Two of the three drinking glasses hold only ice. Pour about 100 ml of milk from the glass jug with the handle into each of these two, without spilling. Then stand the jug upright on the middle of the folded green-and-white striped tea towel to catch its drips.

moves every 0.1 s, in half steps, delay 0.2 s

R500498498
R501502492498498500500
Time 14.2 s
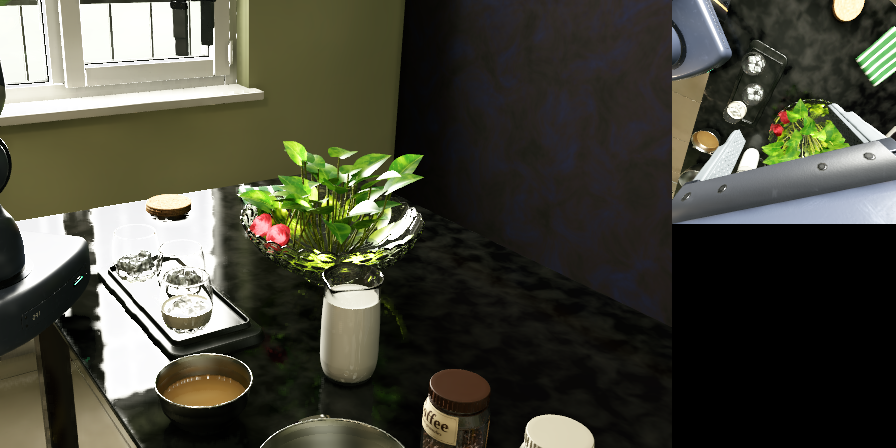C522 R441554582500600500519499598110e380494523

R505508484494494498500
R508518471488486497500
R513528459482478497500
R518538446472470498500
R523546436464462499500
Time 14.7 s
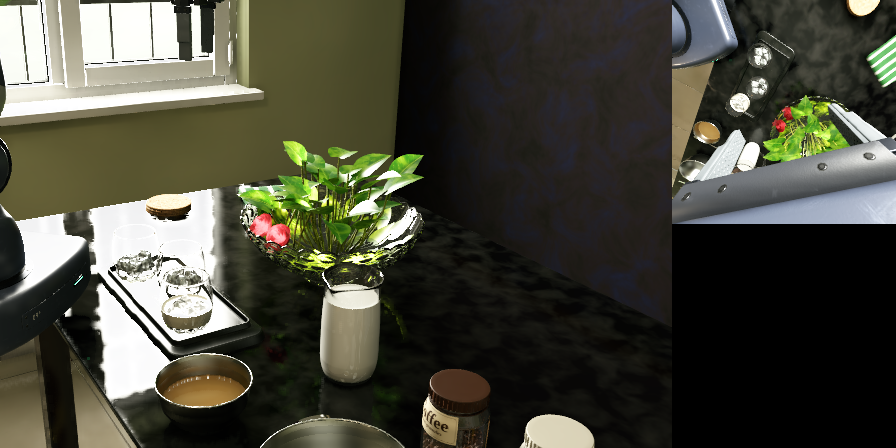C522 R442557578502600494511506599110e380494523

R525550432460458501500
R525550432458456501500
R525550434458456503500
R525548434458456503500
R529546431456456504500
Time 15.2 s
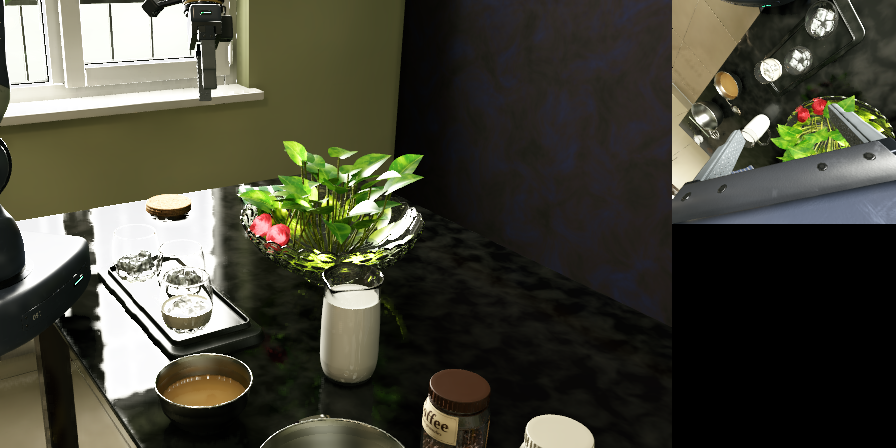C522 R449569563509593465479536591110e383495526

R530546429456456506500
R532544429458456507500
R534544425459454509500
R534540423461454511500
R534540423463454513500
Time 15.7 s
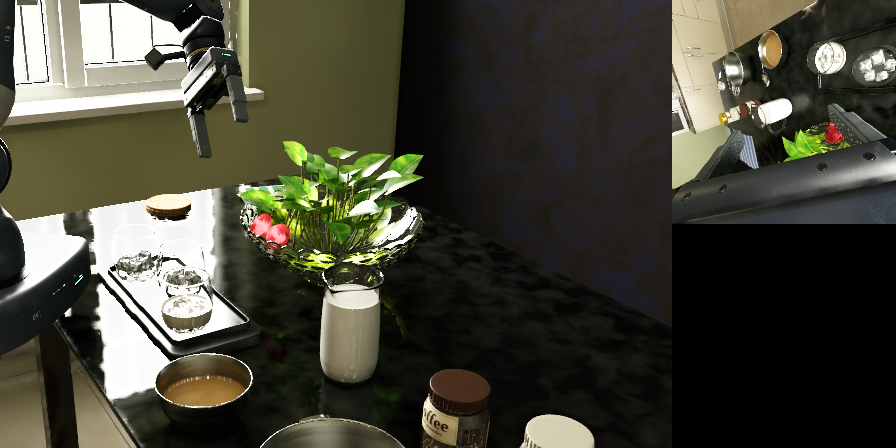C522 R458583543528572436443566549110e388497530

R532540423463456515500
R530542425463454519500
R528542429466454521500
R527544432468454523500
R525544442468456525500
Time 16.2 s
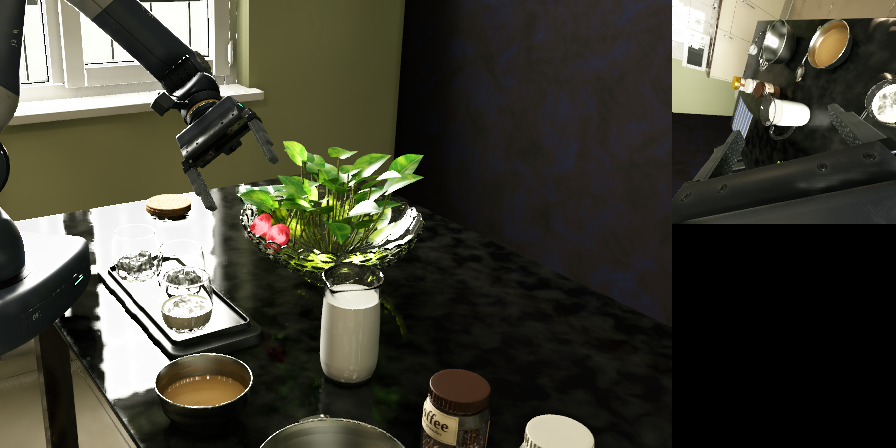C522 R468595523549553431423564494110e394499531

R528546450468458527500
R532550455468456529500
R537550463470456529500
R546550474470458525500
R555552483468456523500
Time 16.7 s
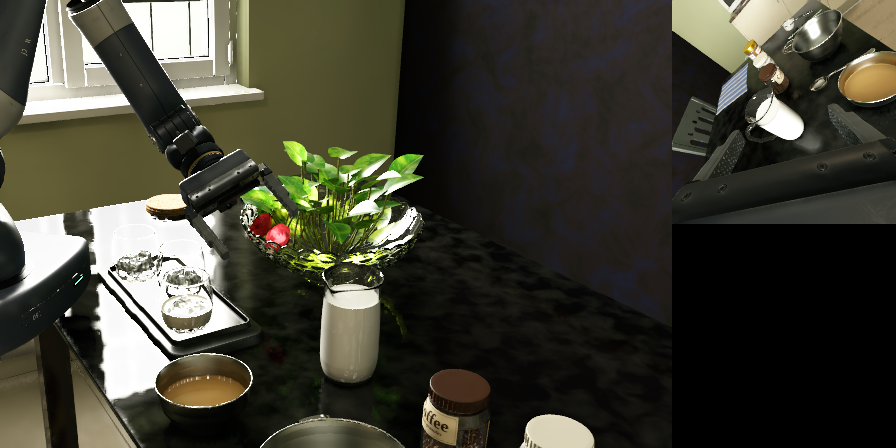C522 R476608509564546439424534445110e406503530

R558548493471460518500
R556540499477466512500
R544528502482474505500
R532520501488482503500
R516510503494490500500
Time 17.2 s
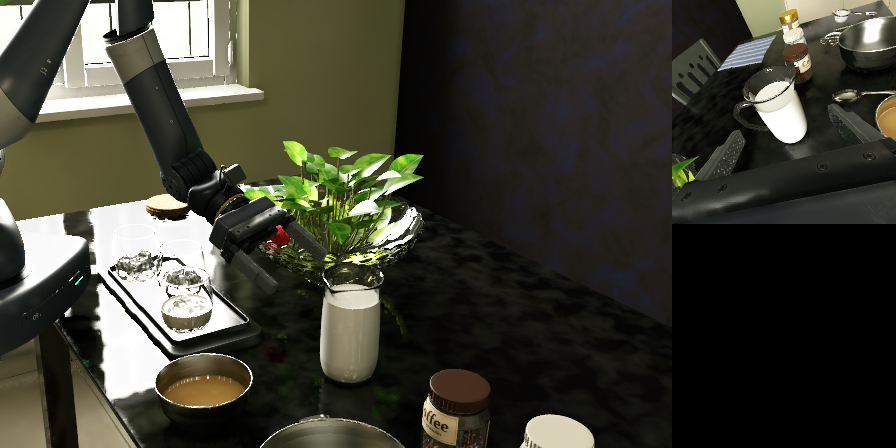C522 R491621506576544452445504416110e423513528

R504502502498496500500
hold
hold
R500498498
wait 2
R498496496
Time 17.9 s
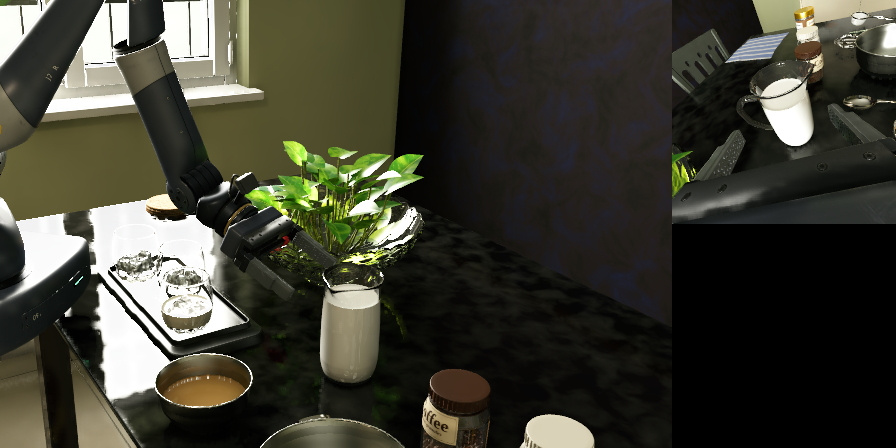C522 R494623507579542456451500413110e427516527

hold
hold
R500500498
R506504496
R513508489
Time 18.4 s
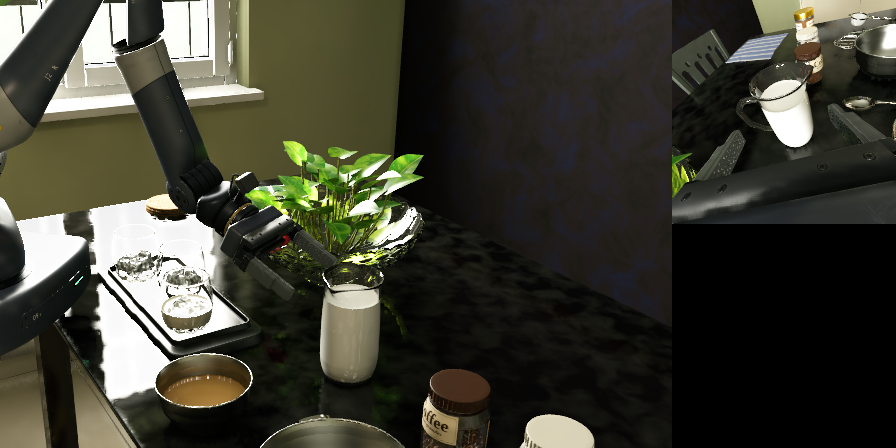C522 R494622506579542456451500413110e427516527

R526516480500502500500
R536522471500504500500
R542526469
R544526468
R540522473
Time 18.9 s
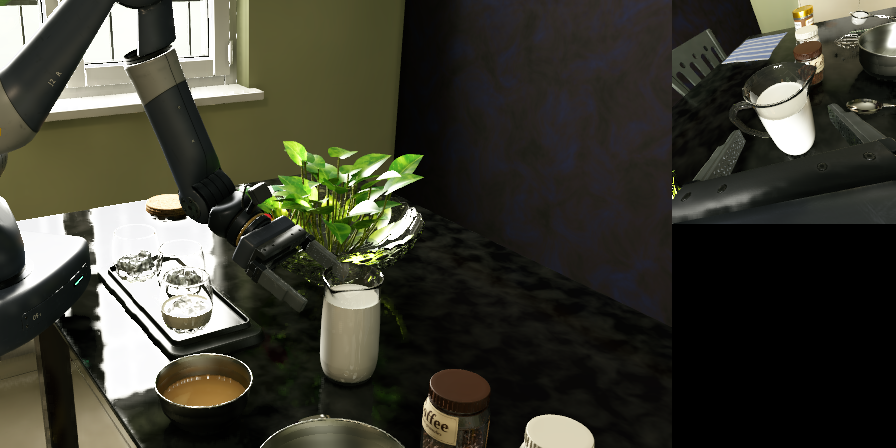C522 R499625503578542455450500413110e432520525

R534518477
R523512482
R515508487
R507504493
hold
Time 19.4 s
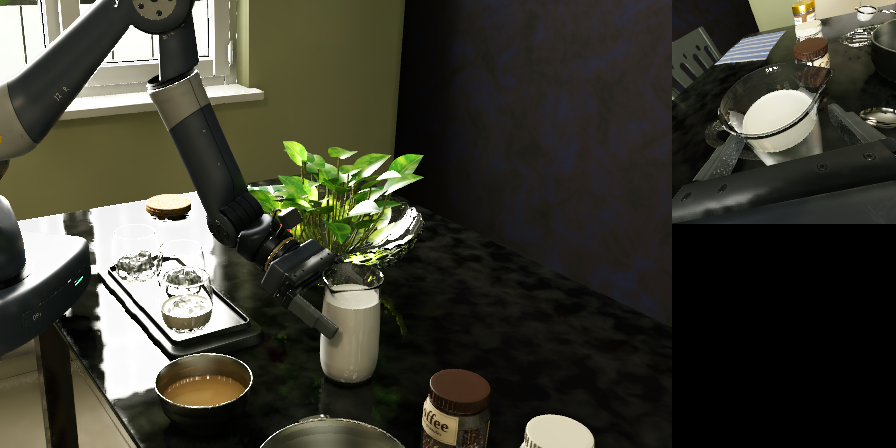C522 R511632496578542454449500414110e439526520

hold
R496498500500500500460
R498498500500500500460
R498498500500500500460
R498498498500500500460
R498498498500500500460
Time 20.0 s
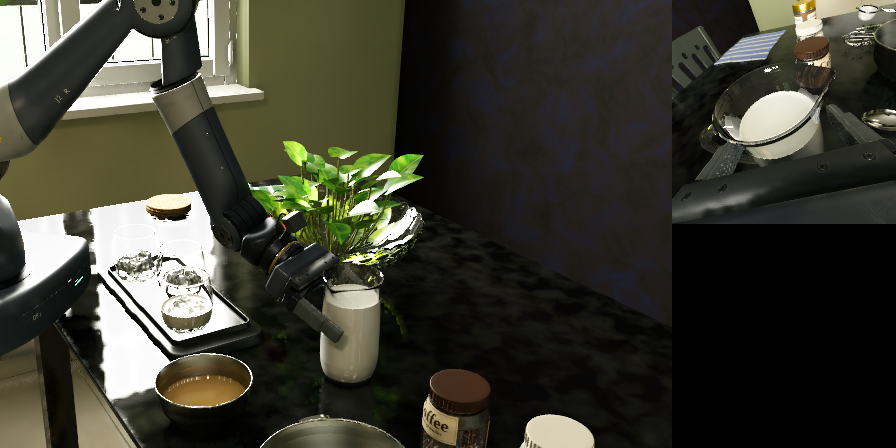C522 R512632495578542454449500414101e439527519

R498498498500500500460
R498498498500500500490
R498498498500500500490
R498498498500500500490
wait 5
R498488498
R498476498
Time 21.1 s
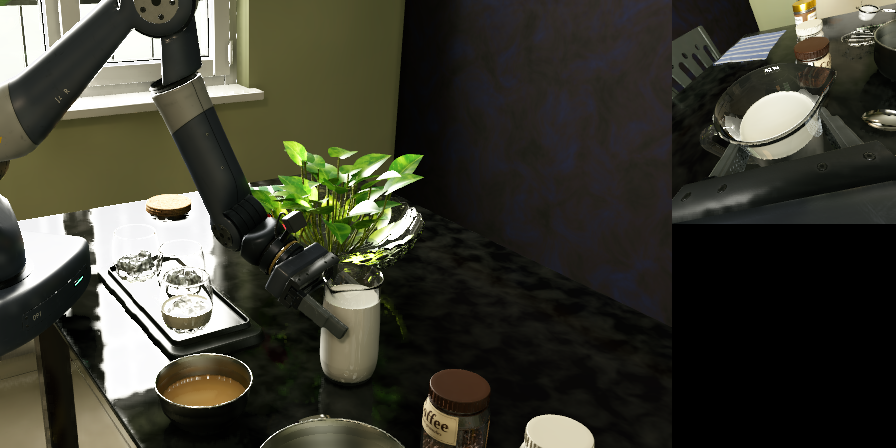C522 R512632495578542454450500414083e439527519

R500456500
R500444500
R498448500
R498460500
R498480500
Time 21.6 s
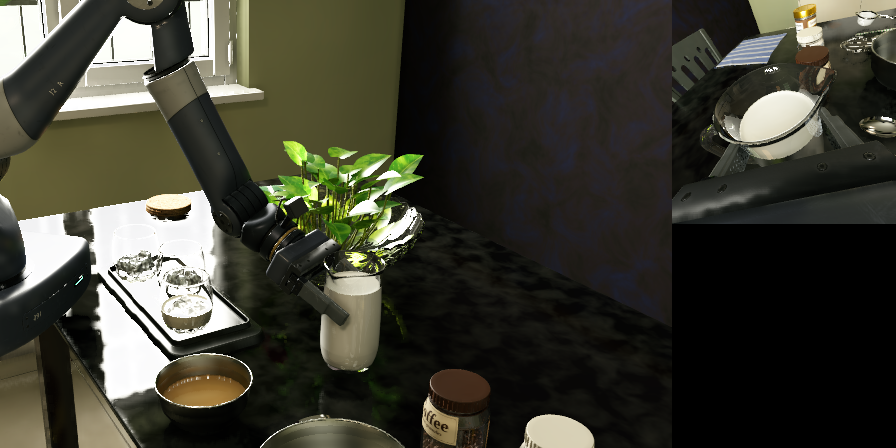C522 R512626495578543454449499414083e435522519

R498490500500500498500
hold
hold
hold
hold
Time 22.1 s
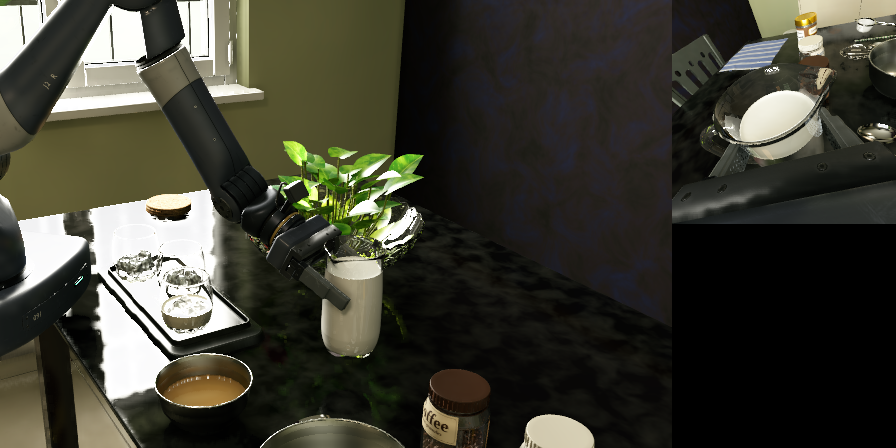C522 R512621495578543454449500414083e432519519

R496496500
R496496500500500498500
hold
hold
R488490503
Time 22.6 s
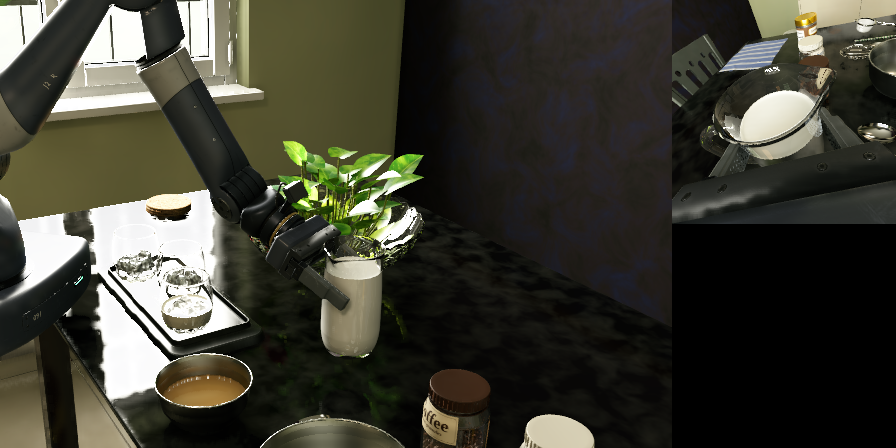C522 R512621495578542454449500414083e432519519

R479486510500498498500
R463480517502496498500
R450476524502496498500
R432466530504496496500
R418460533506496496500
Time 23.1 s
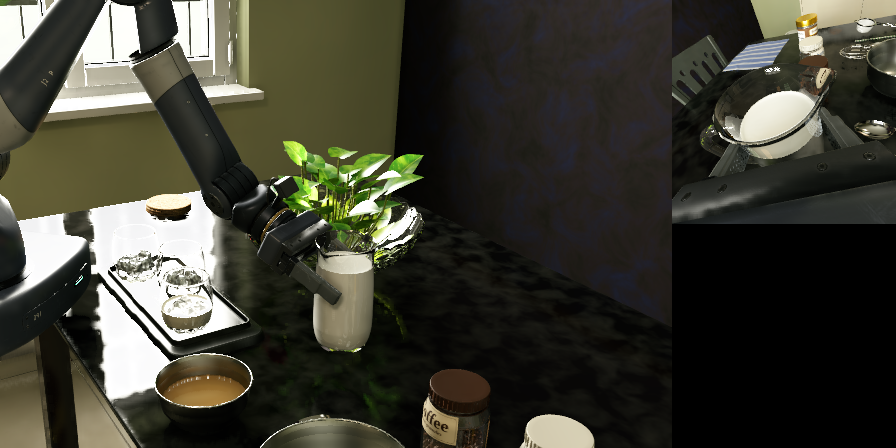C522 R507620498579542456451501413083e429516520

R410454533508496495500
R410452533509496493500
R411450535511496493500
R411448539511494493500
R416450547513494491500
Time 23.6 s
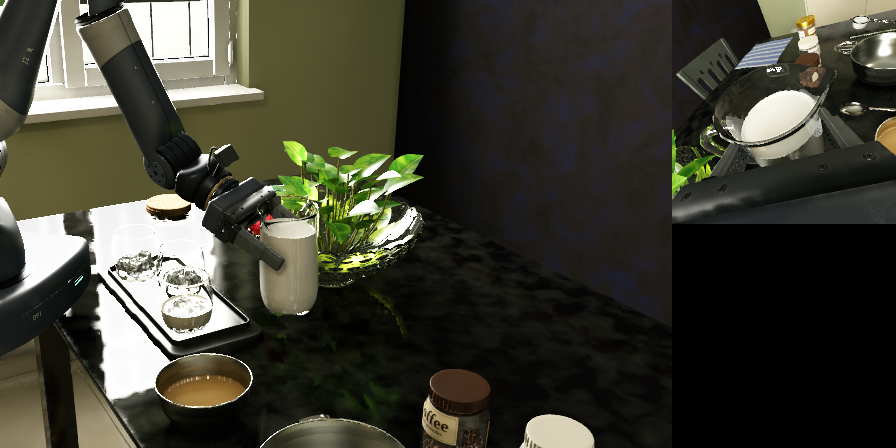C522 R486610506582542461454508411083e412505522

R420454557513494491500
R427460568515492491500
R434466580517488491500
R445474587515486493500
R450482596515486493500
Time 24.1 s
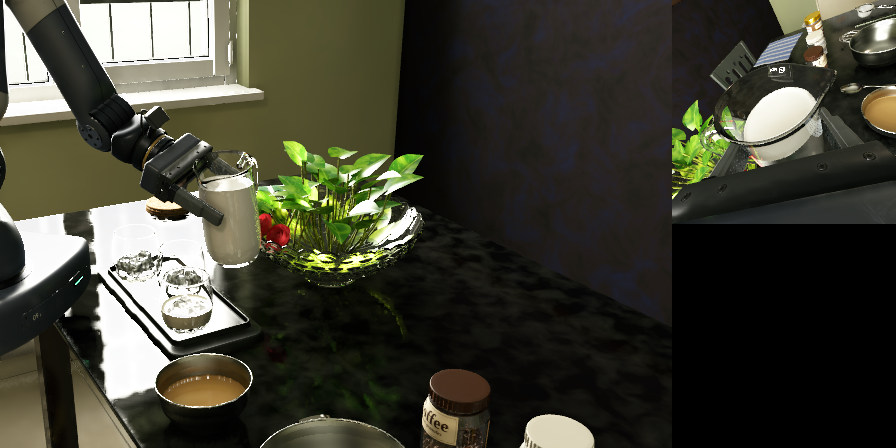C522 R466599518586541470460520411083e386495522

R458494600515486493500
R466504603514486495500
R472518605514486495500
R476532604512486495500
R483548590510488497500
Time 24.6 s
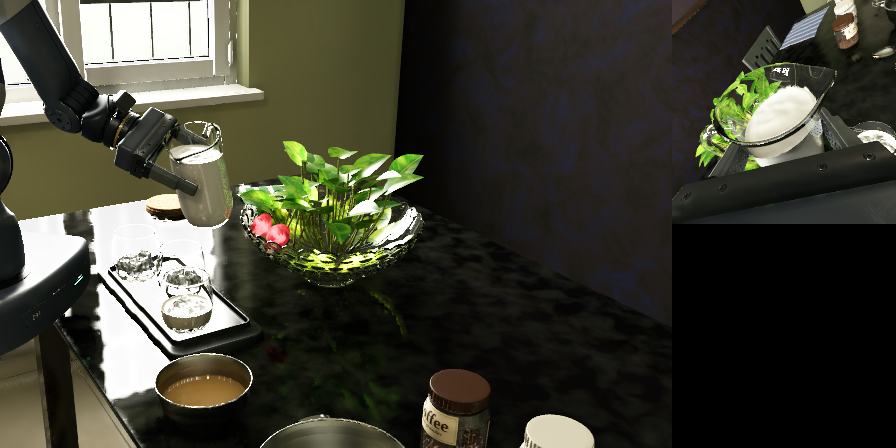C522 R451595546591539489473536411083e378495526

R490560577510490499500
R496562550506494500500
R498556526504498498500
R499542508
R498528500
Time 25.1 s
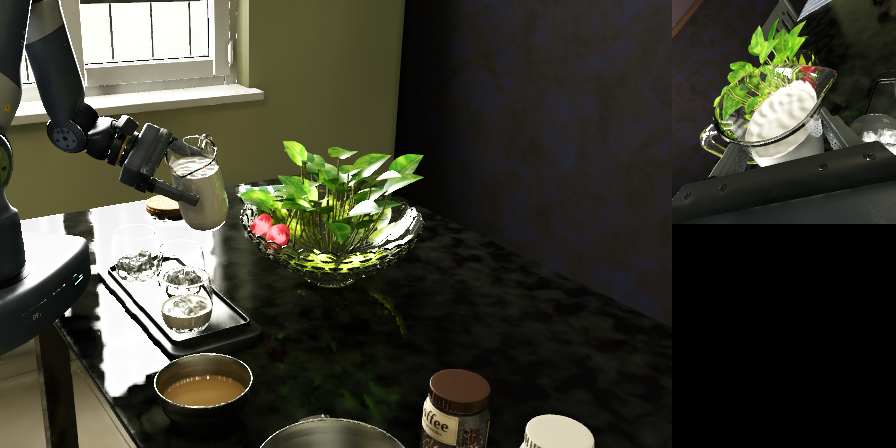C522 R447609568593538501483544412083e386504552

R498510496
hold
hold
hold
R500496500502500500500
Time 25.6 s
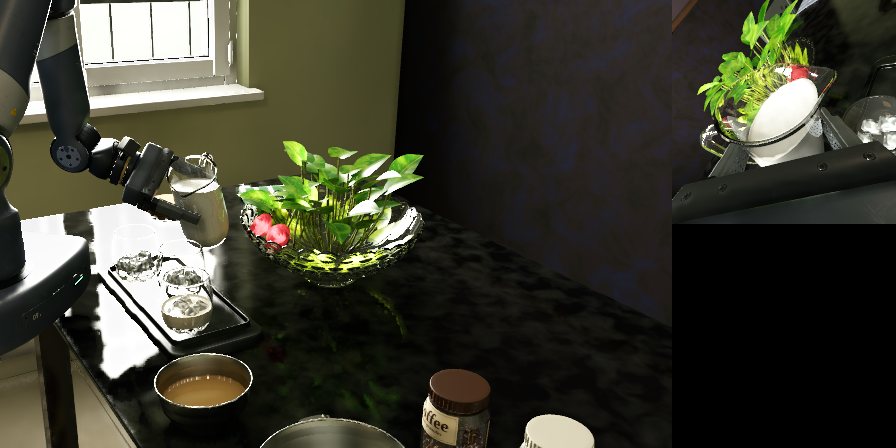C522 R446617569593537501483545412083e389510561

hold
hold
hold
hold
hold
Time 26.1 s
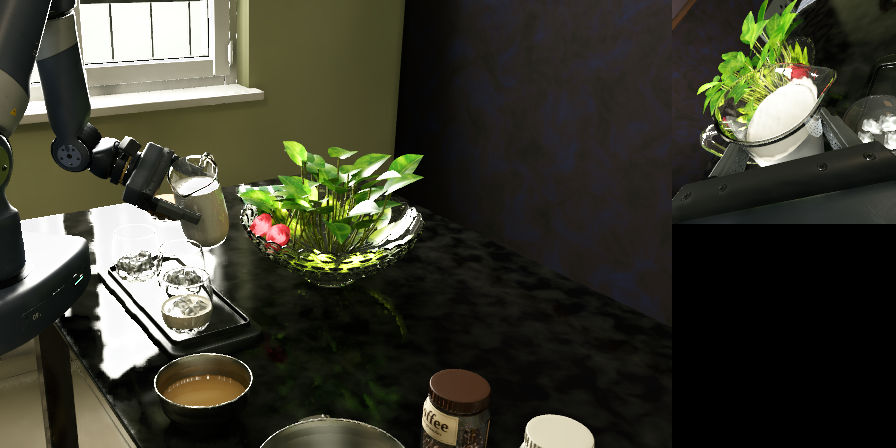C522 R447617570593538501483545412083e389510561

R498496498
R496498498506500498500
R494502498510500497500
R496504498512500497500
R498504500516500497500
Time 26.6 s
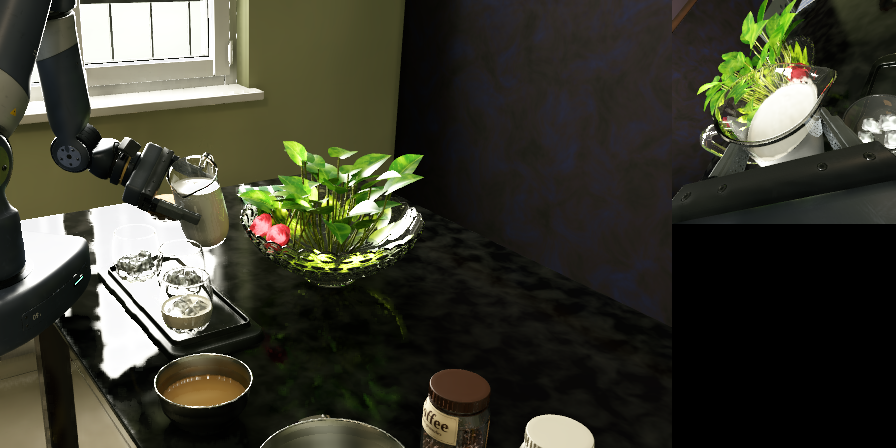C522 R446617570593538502483546413083e389511562

R498504502518500495500
R500504502520500494500
R500498502524500494500
R500492502526500494500
R498488500526500494500
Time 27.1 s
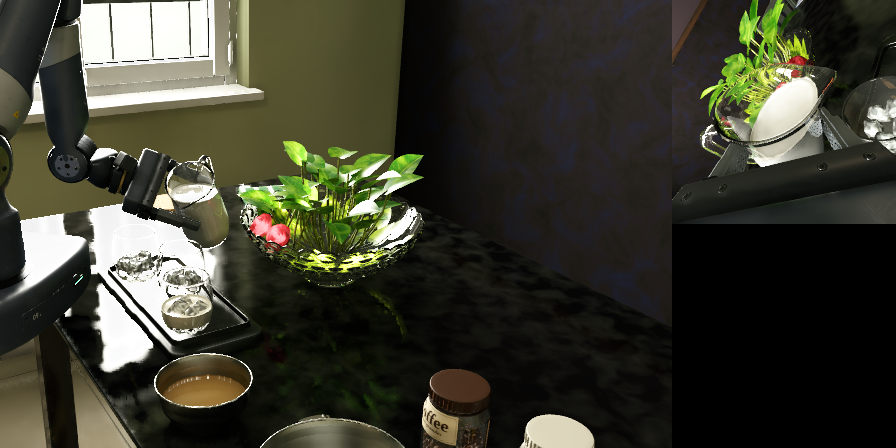C522 R446619570594534507485558420083e391515566

R498488498522500494500
R500490498516500497500
R500492498512502497500
R500494500510500497500
R498494500508500497500
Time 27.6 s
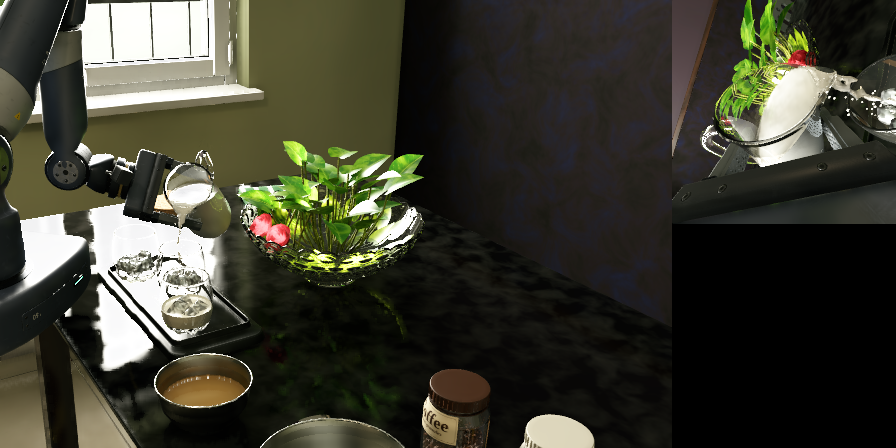C522 R446618571595529513487573433083e393517568

R498492498508500497500
R498492498510500497500
R500494496510500497500
R500494498508500497500
R498494498506500498500
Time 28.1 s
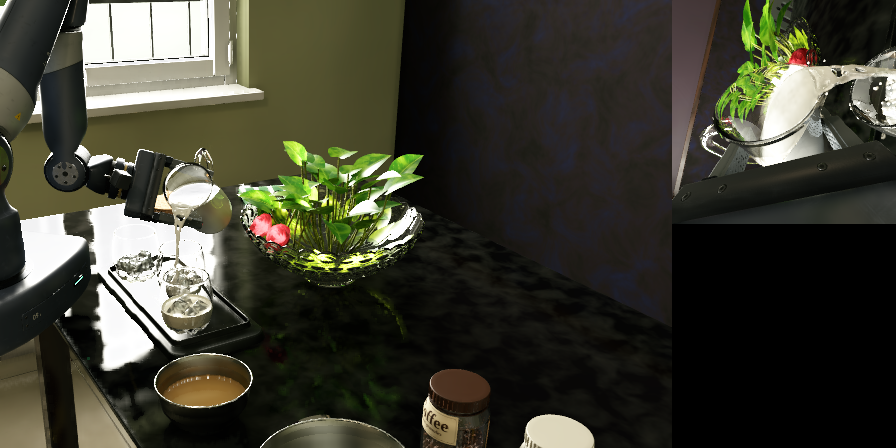C522 R446617571595526515488578439083e394518569

R498494498508500497500
R498494498508500497500
R500494498506500498500
hold
hold
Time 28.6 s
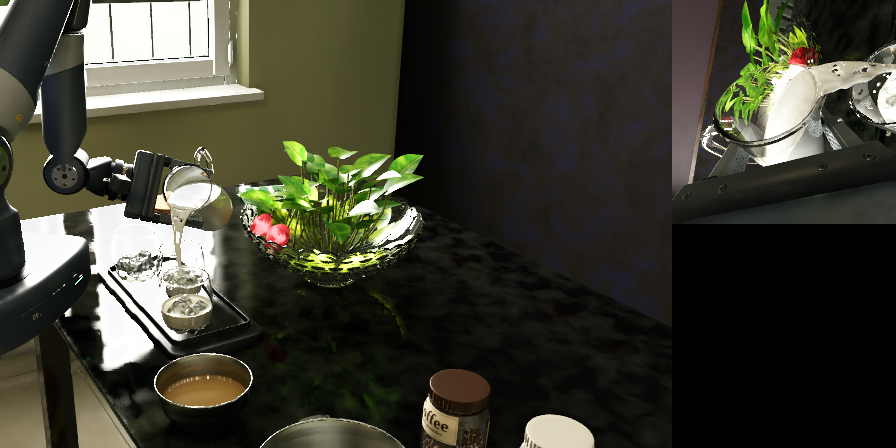C522 R446617571596525517489582443083e394519570

hold
R498496498504500500500
hold
R498494498502500498500
R500496498498500498500
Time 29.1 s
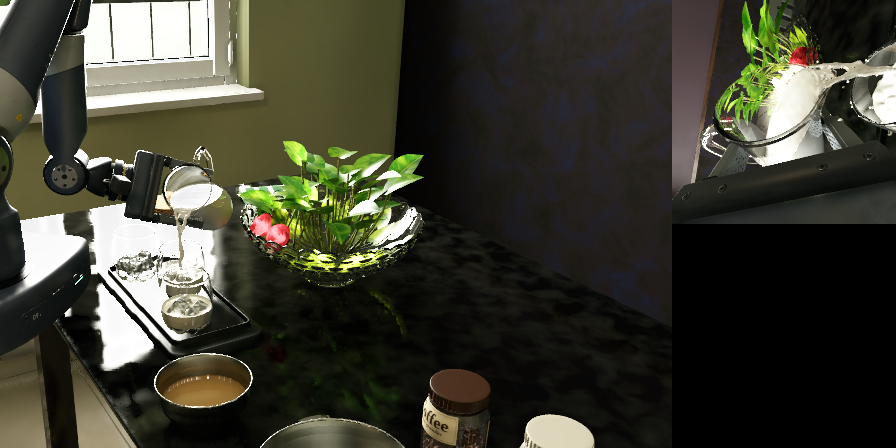C522 R446617571596524517489582445083e394519570

R500498498494500500500
R500500500488500503500
R498500500484500503500
R498502498482500501500
R498502498484500501500
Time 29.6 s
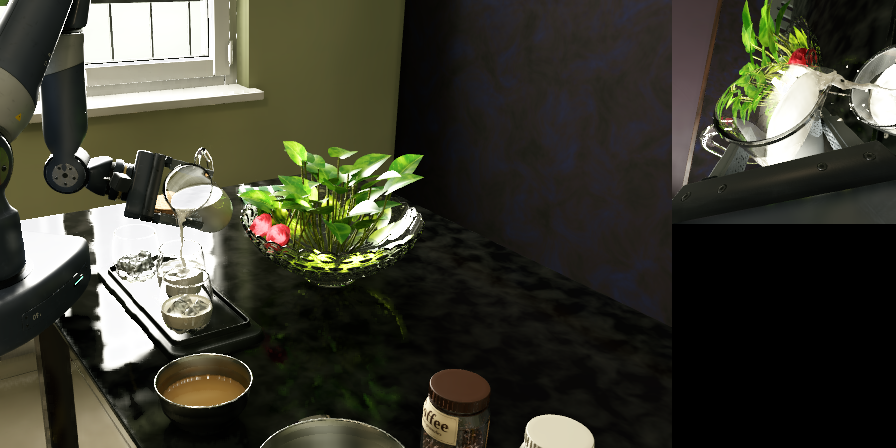C522 R446617571595526515488579440083e394518569

R498500498488500503500
R498498498492500503500
hold
R500498498
hold
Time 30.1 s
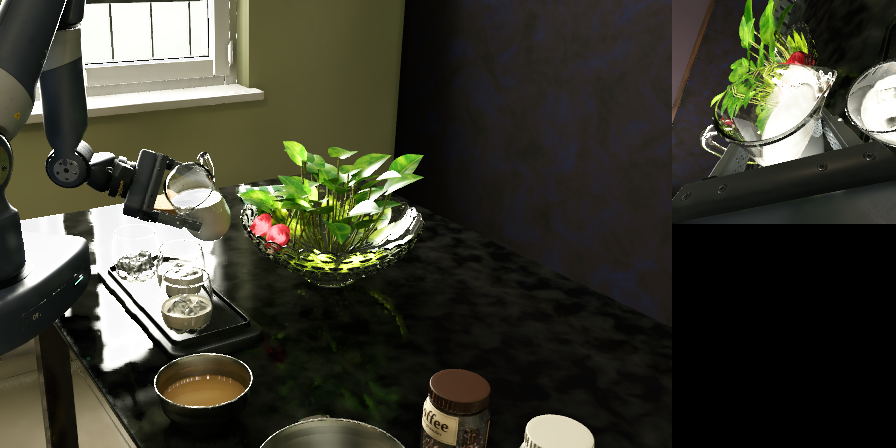C522 R446618571594531511486568429083e392516568

hold
hold
hold
hold
R498494498500500498500
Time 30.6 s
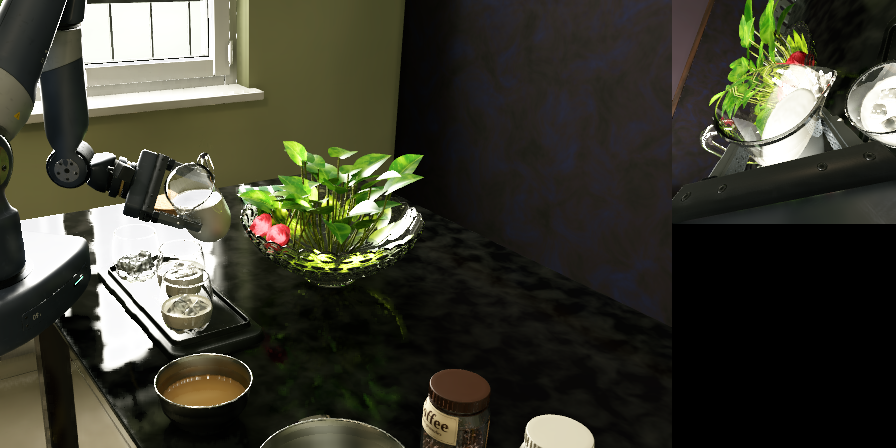C522 R446619571594531511486568428083e393516568

hold
hold
hold
hold
hold
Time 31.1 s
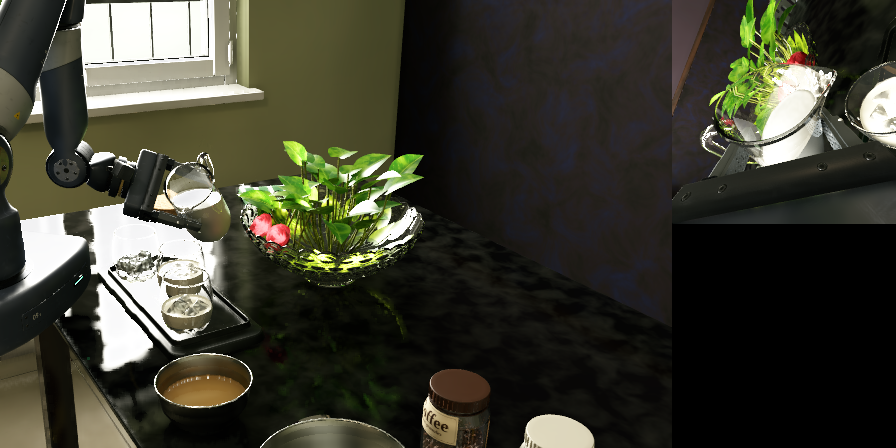C522 R446619571594531511486568428083e392516568

hold
hold
hold
hold
hold
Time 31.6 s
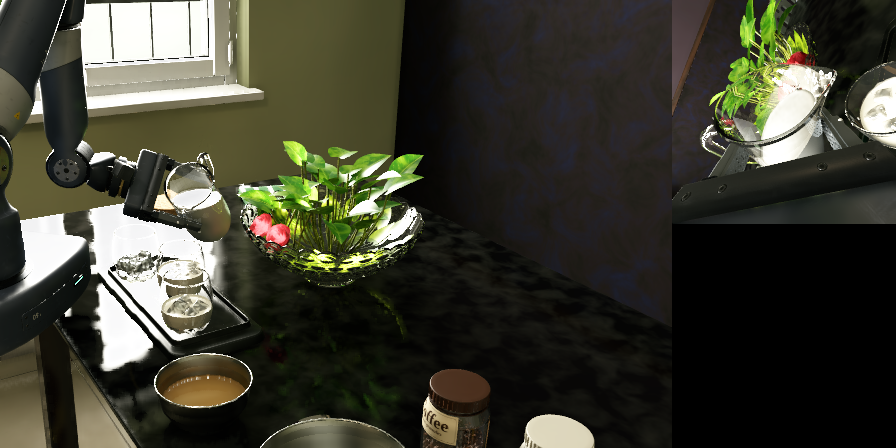C522 R446619571594531511486568428083e392516568

hold
hold
hold
hold
hold
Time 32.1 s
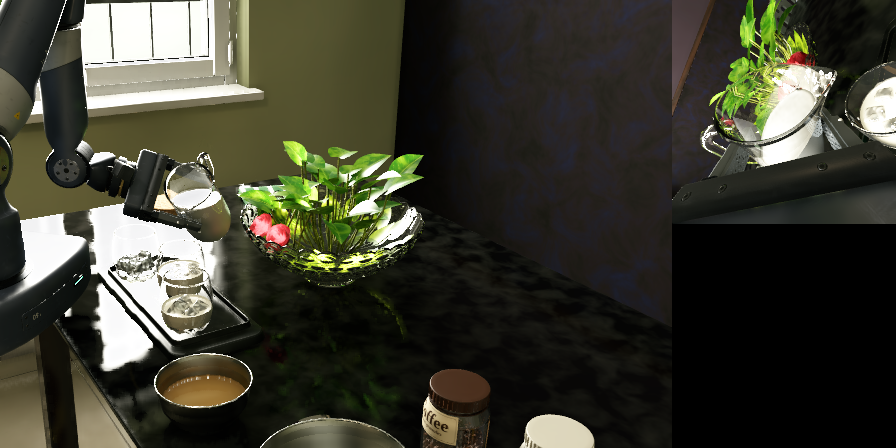C522 R446619571594531511486568428083e392516568

hold
hold
hold
R494494502
R487490509504502500500
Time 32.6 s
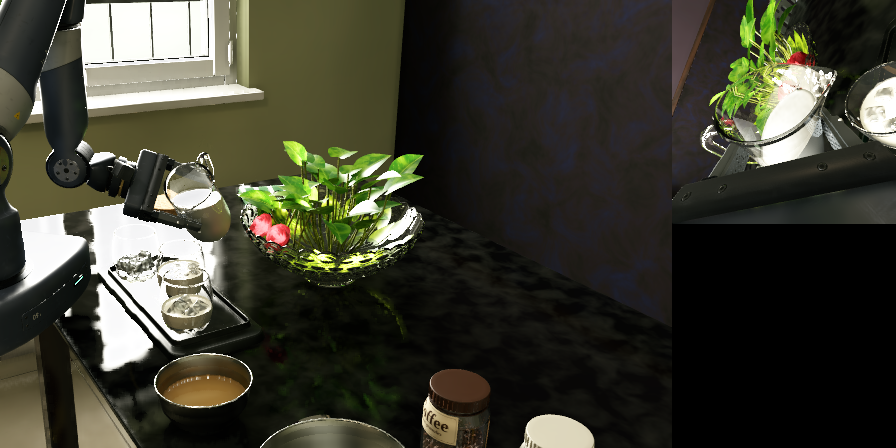C522 R446619571594531511486568428083e392516568

R477486518502506498500
R468482527500508498500
R459482539500510500500
R449484544502514500500
R447492540502514498500
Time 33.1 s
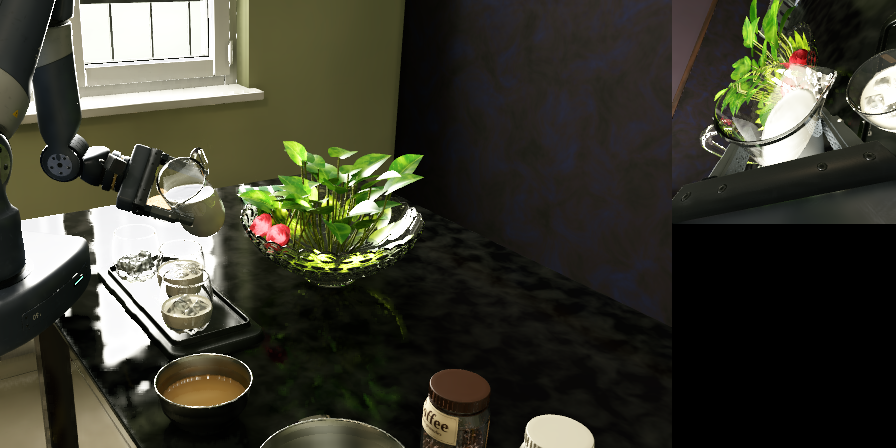C522 R442617574595531507483567428083e385514568

R452500532500512498500
R462504521500510500500
R473506512502506500500
R486504505504502498500
R496502502508502495500
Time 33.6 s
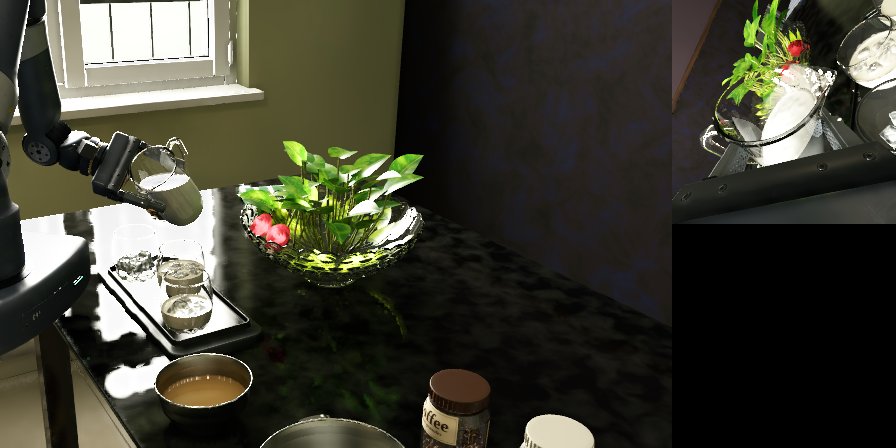C522 R429616584595532495474566430083e372515571

R500504500514500495500
R500506500515500493500
R500506498517500493500
R500504498517500493500
R500500496519500492500
